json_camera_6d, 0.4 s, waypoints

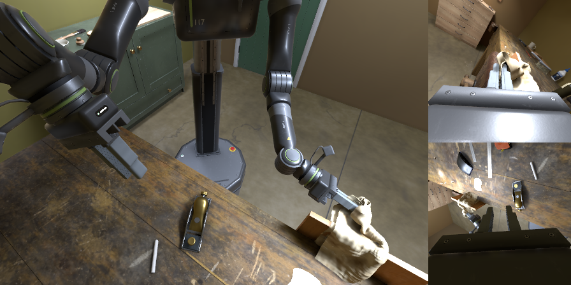R -134 44 346, 45 73 52, -82 9 57, 24. L 373 174 557, 75 58 -32, -50 18 -85, 3. Camera 618, 2 -67 -74
{"right": {"position": [-0.134, 0.044, 0.346], "rotation": [-0.362, 0.682, -0.636, -0.818, 0.094, 0.567], "gripper": 0.024}, "left": {"position": [0.373, 0.174, 0.557], "rotation": [0.430, -0.797, -0.423, -0.503, 0.177, -0.846], "gripper": 0.003}}

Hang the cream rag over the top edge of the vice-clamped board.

{"right": {"position": [-0.132, 0.044, 0.346], "rotation": [-0.362, 0.681, -0.636, -0.819, 0.094, 0.567], "gripper": 0.024}, "left": {"position": [0.373, 0.173, 0.557], "rotation": [0.431, -0.797, -0.423, -0.502, 0.177, -0.847], "gripper": 0.000}}
